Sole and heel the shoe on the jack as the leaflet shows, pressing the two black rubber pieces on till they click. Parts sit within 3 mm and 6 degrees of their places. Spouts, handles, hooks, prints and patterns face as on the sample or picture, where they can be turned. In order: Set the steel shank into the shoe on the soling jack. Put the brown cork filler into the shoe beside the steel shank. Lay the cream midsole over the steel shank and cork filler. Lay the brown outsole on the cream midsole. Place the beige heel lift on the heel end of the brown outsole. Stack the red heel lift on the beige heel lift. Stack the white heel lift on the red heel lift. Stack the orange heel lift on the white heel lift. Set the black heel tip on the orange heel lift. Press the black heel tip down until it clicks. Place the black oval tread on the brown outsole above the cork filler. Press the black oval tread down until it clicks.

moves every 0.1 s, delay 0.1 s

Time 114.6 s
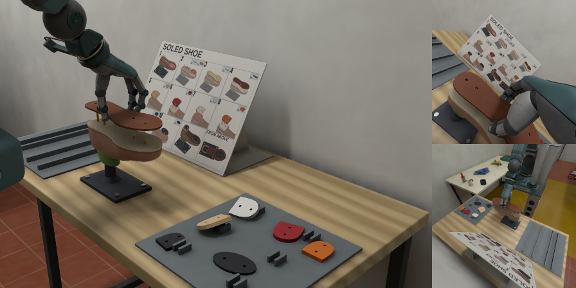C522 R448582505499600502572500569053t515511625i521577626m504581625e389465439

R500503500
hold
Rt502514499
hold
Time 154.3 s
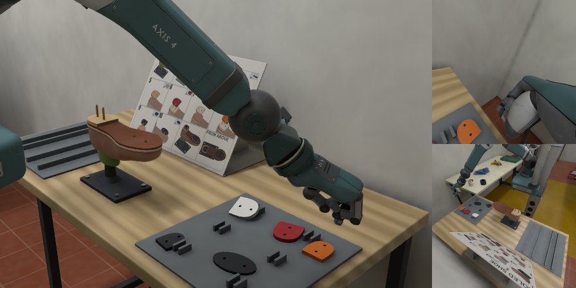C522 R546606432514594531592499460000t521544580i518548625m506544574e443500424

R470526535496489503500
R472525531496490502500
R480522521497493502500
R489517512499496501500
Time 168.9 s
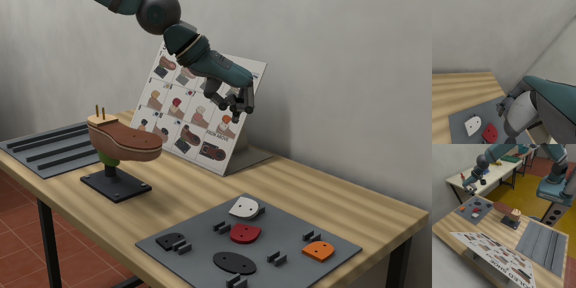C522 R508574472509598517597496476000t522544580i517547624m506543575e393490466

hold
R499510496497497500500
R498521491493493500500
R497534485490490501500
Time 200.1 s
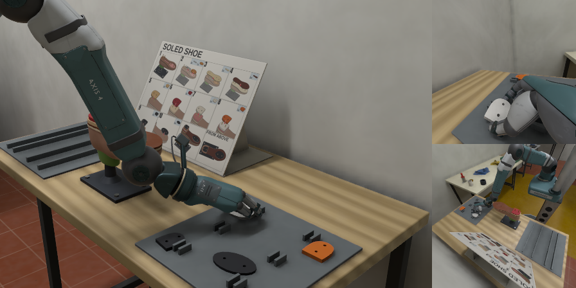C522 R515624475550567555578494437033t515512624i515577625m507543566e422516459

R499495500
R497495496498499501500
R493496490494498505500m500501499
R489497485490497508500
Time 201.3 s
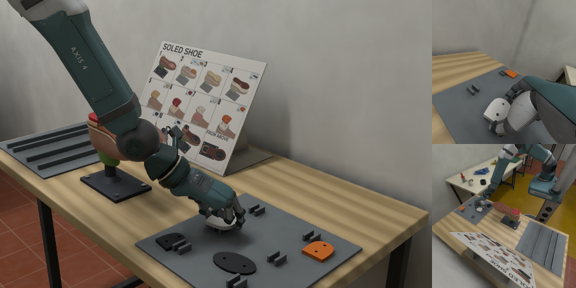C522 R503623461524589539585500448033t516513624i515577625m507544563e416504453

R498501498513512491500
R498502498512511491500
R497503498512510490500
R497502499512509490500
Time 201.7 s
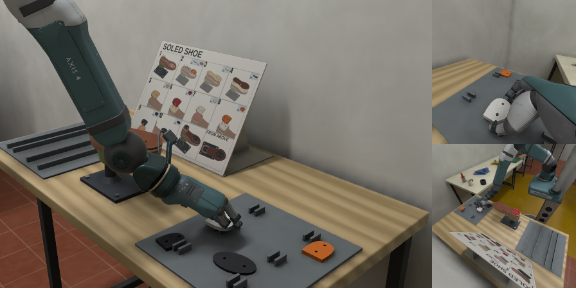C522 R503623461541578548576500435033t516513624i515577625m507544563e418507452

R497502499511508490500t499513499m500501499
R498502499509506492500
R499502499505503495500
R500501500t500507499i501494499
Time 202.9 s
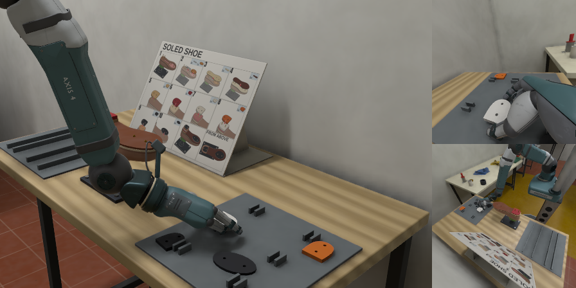C522 R503623460556564553569500428043t515507624i515586625m507543570e420510452

hold
hold
Rm500500501
R500497500
R500493500
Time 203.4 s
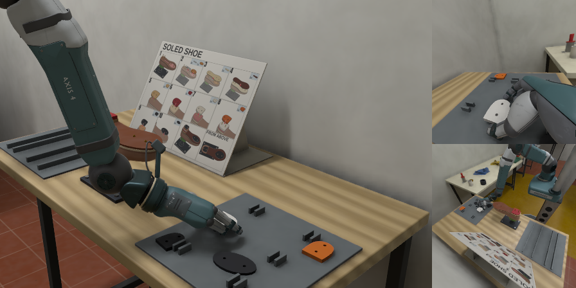C522 R503623460556564553569500428042t515507624i515586625m507544574e419510452

R500490500
R500489500
R500491500
hold
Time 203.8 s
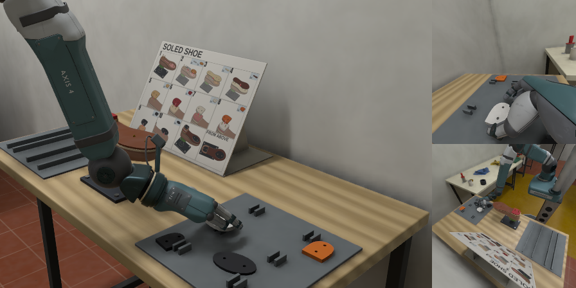C522 R503619460556564553569500428042t515507624i515586625m507544574e418507452

hold
hold
R498489502497498500500t500502500i501497500
R496477505494496501500t500506500i501493500m500500498
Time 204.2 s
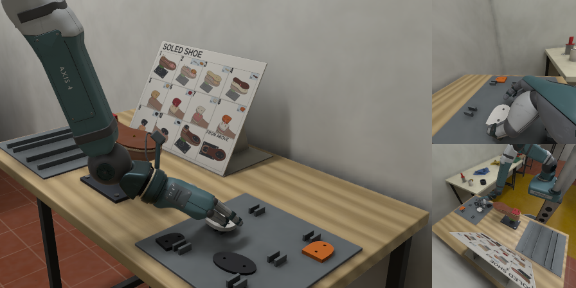C522 R503619460555564553569500428042t515507624i515586625m507544574e417506452

R494460510491493502500t500501500i500497500m499500500
R493449513489491502500t500506500i500494500m500500499
R492442515487489502500t500499500i500502500m500500501
R492441516487488502500
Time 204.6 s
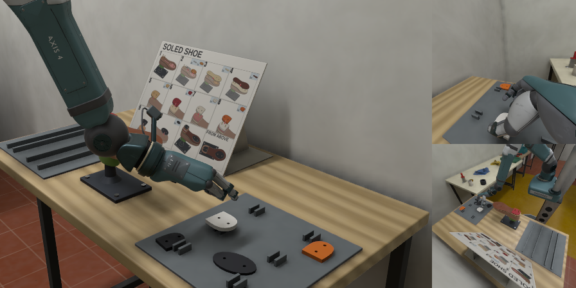C522 R500602464549572549576492436034t515512624i515580625m506544573e406490454

R492441516487488502500t500498500
R492444515488489502500
R493454512490491502500
R495468509493493502500
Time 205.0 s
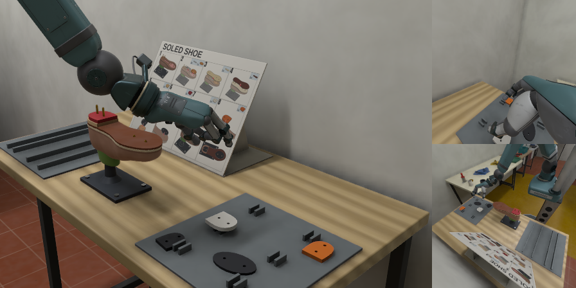C522 R496579470539582542586484451038t515510625i515583625m506544574e390476456

R497483505496496501500
R499494503
hold
hold
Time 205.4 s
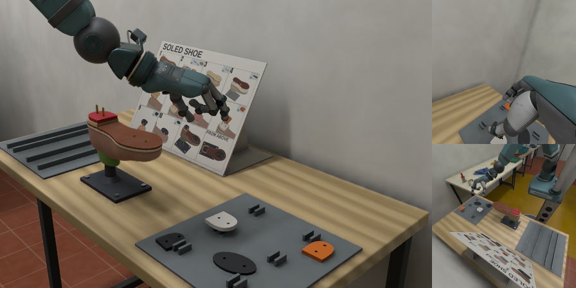C522 R495573471536584540588483456038t515511625i515583625m506544574e387474456

B501500500
B508500500
B521500500
B537500501
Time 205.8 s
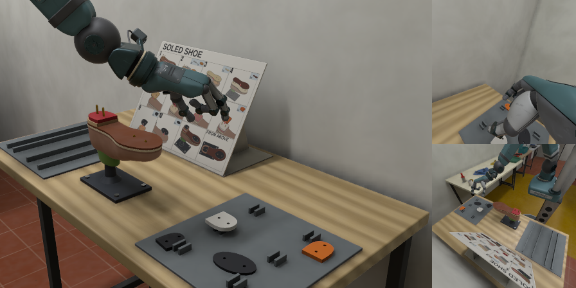C522 R496573470537584540588482456038t515511625i515583625m506544574e389474454

B550500501
B558500501
B562500501
B561500501
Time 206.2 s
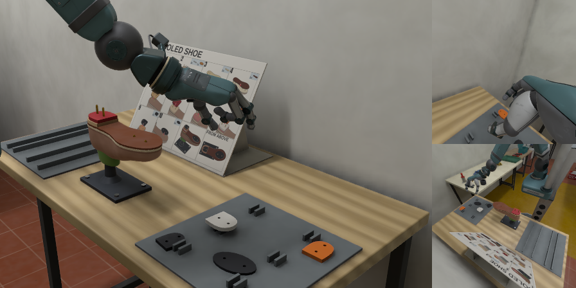C522 R511573455536584540588483456038t515511625i515583625m506544574e405474437

R500500500 B556500501
B546500501
B533500501
B516500500
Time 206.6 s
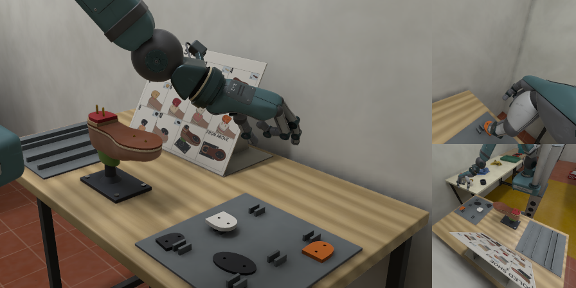C522 R526573440536584540588483456038t515511625i515583625m506544574e418474424

hold
hold
hold
hold
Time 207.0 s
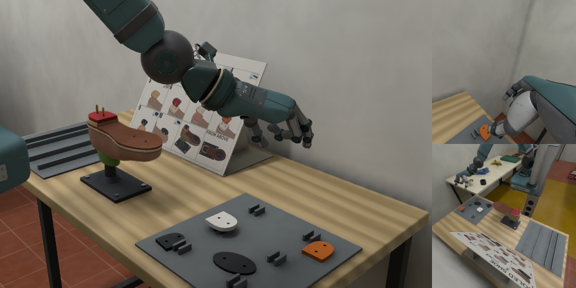C522 R527573439536584540588483456038t515511625i515583625m506544574e419474423

hold
hold
R496507505494495501500
R492514511488489501500
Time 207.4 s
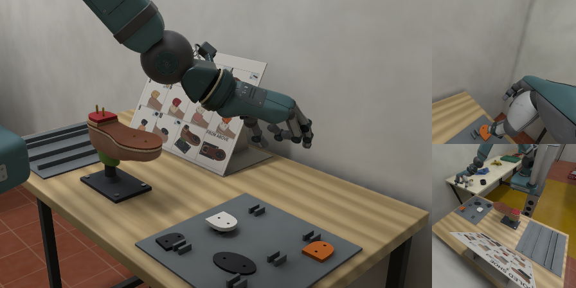C522 R527573439536584540588482457038t515511625i515583625m506544574e419474423

R488522518482483501500
R485526521479480501500
R483528522477478502500
R483528522477477501500
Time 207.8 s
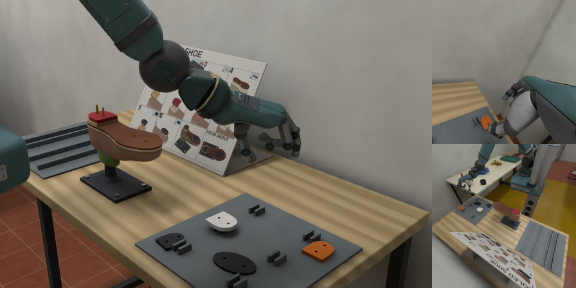C522 R521583445527593524596476485038t515511625i515583625m506544574e422476426

R482529523477476501500
R482529522477476500500
R481529521478475500500
R480529521478475499500
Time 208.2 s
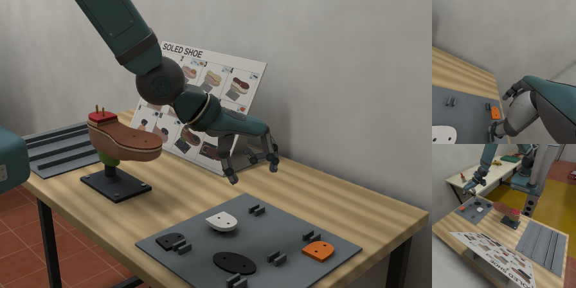C522 R514595452522598500594479525038t515511625i515583625m506544574e426479431

R480529520479475499500
R480530520479474499500
R480530518480475498500
R481529516482477498500
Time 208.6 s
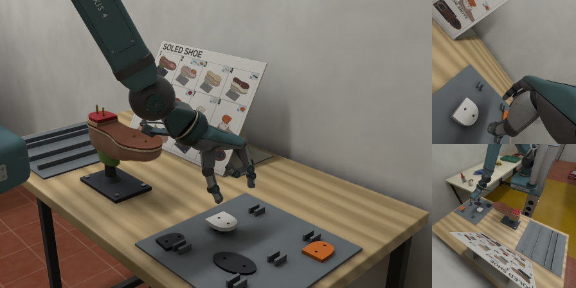C522 R506607459528594480578491562038t515511625i515583625m506544574e429484437

R487524511488484499500
R493517506494492500500
R497509502
R499503501
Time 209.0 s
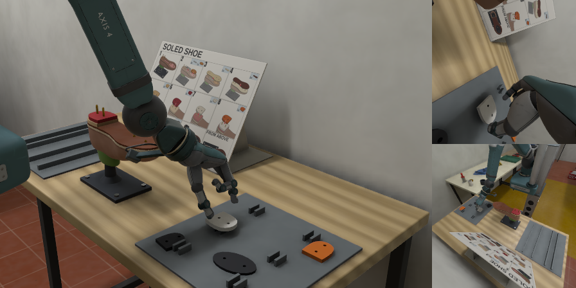C522 R502616463534590472564500576038t515511625i515583625m506544574e432488440

R500500501500500500500
hold
R500500500
R500504500
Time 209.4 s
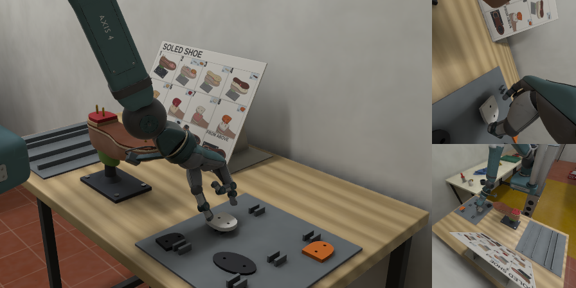C522 R502616463534590472564500577038t515511625i515583625m506544574e433488441

R500509500
R501513500
R501514500
R500512500
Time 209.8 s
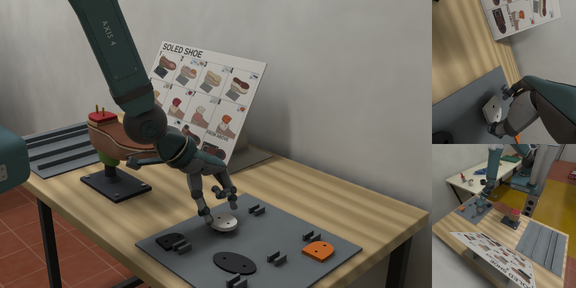C522 R502620463534590472564500577038t515511625i515583625m506544574e435491442

R500508500
R499504500
hold
R500500500
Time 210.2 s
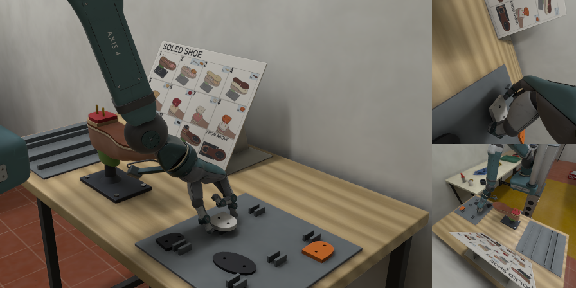C522 R502623463534590472564500577038t515511625i515583625m506544574e437493442

Rt500505500i500495500
hold
Rt500505500i500495500
Rt500504500i500495500
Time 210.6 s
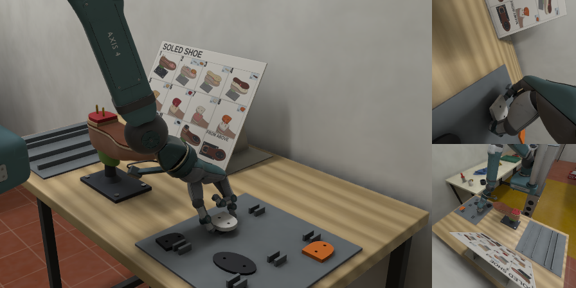C522 R502623463534590472564500577031t515515625i515578625m506544574e437493442

Ri500495500
Ri500497500
Rt501509499i501492499m500500498
Rt501515498i501486498m500500497
Rt501516497m500500497
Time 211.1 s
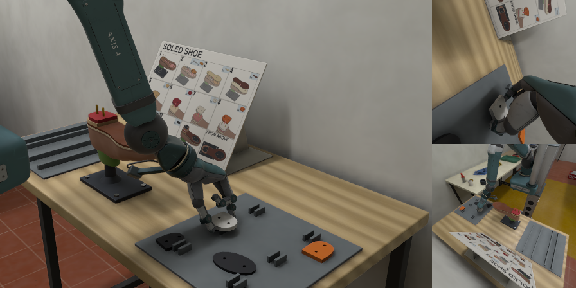C522 R502623463534590472564500577029t515516625i516576625m506544572e437493442

Rt501517497i501484497m500500497
Rt501517497m500500497
Ri502483497m500500497
Rm500500497
hold
R500497500m500500497
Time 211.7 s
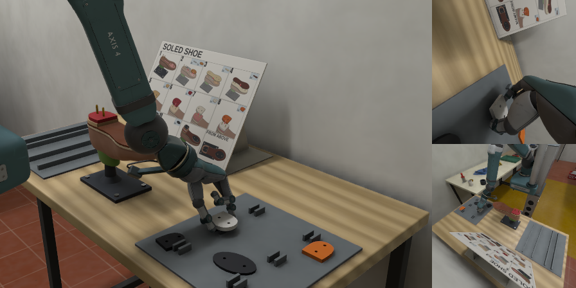C522 R502623463534590472564500577028t515517624i515576625m506544567e437493442

R500494500
R500490500m500500497
R499489500
R499489500
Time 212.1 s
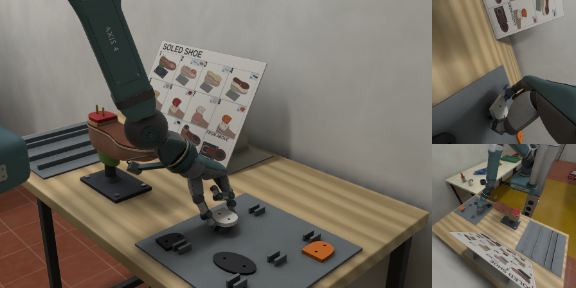C522 R502620463534590472564500577028t515517624i515576625m506544564e435490441

R500491500501501501500m500501499
R500493500503505504500
R499492500506509508500
R498489500509515513500
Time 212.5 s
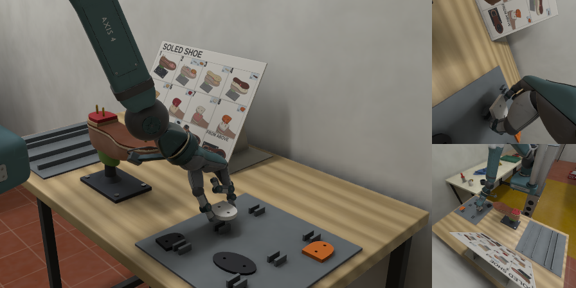C522 R502617463527593473569501572028t515517624i515576625m506545563e433488440

R498487500511521517500
R499485501512525519500
R498485501511526519500
R497485500509526519500
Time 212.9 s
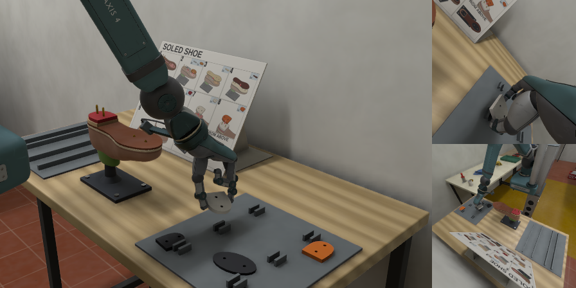C522 R500611464496599485587511547028t515517624i515576625m506545563e430484438

R497486500508527518500
R497487500507528518500
R497487500506529517500
R496487500505529516500
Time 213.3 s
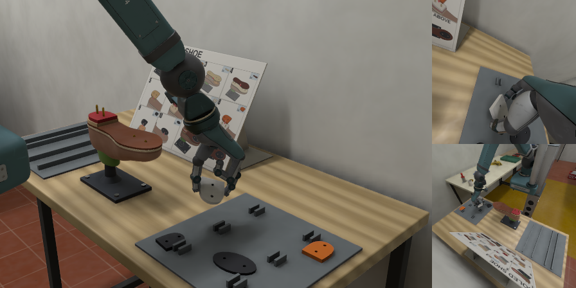C522 R497606465468595503594531513028t515517624i515576625m506545563e429483437

R496487499503529516500
R496486499502530516500
R496487500501530516500
R495487500499529515500
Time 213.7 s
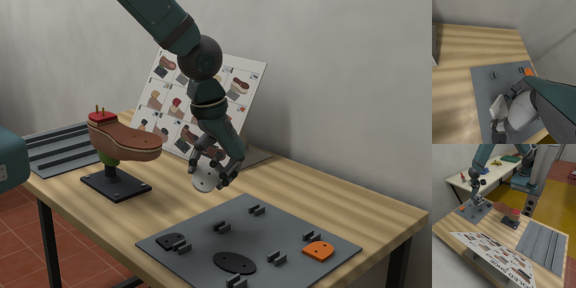C522 R495600465453586523583551476028t515517624i515576625m506545563e429484437

R494487500498529514500
R494487500496529514500
R494487500495529514500
R494487501493529513500
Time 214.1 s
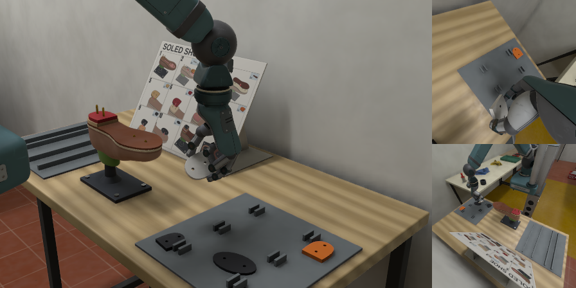C522 R492594466450577539554563445028t515517624i515576625m506545563e431485437

R493486501492529513500
R493486501490528512500
R493486501489527512500
R493486501487526511500
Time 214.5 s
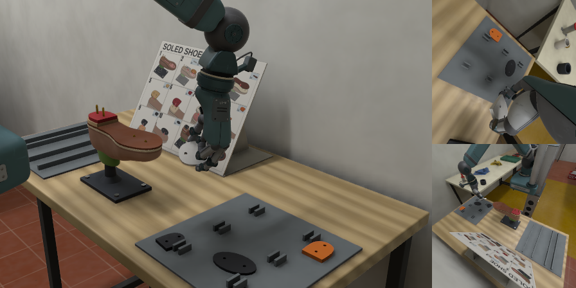C522 R490588467455575548516560422028t515517624i515576625m506545563e432486439

R493486502486526511500
R493485502485525510500
R494486502483524510500
R494485502482523509500
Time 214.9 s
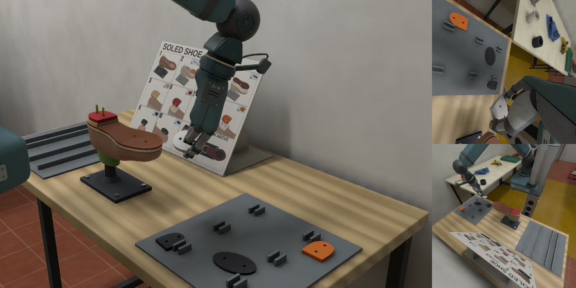C522 R487583468462580547478541412028t515517624i515576625m506545563e434490441

R494486503481522509500
R493485503479522508500
R494486503479520507500
R495488502482516505500
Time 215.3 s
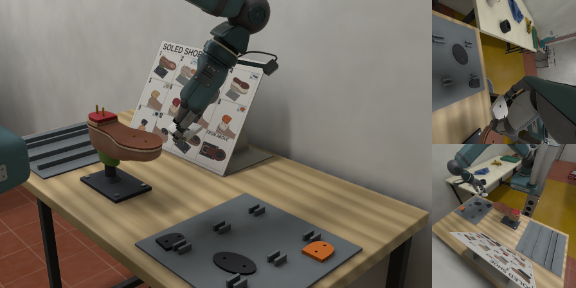C522 R485577468465587534448512415028t515517624i515576625m506545563e437495445

R496492501487510504500
R498496500493505502500
hold
hold
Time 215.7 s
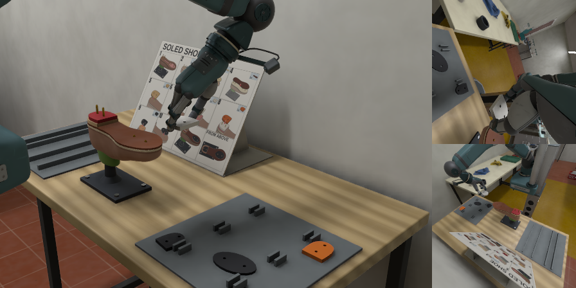C522 R484575469465590526440500420028t515517624i515576625m506545563e438497447

R500500500500500500500 B499500500
R500500500 B494500500
B483500500
B470500500
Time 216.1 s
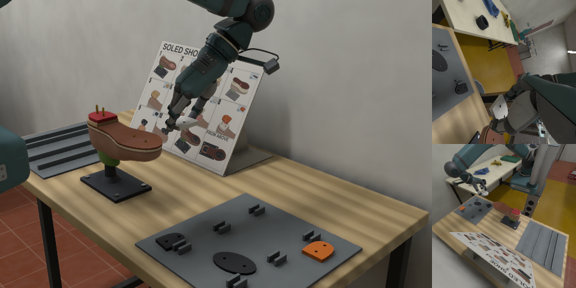C522 R483575470465590527440500420028t515517624i515576625m506545563e437497449

B458500499
B448500499
B440500499
B434500499
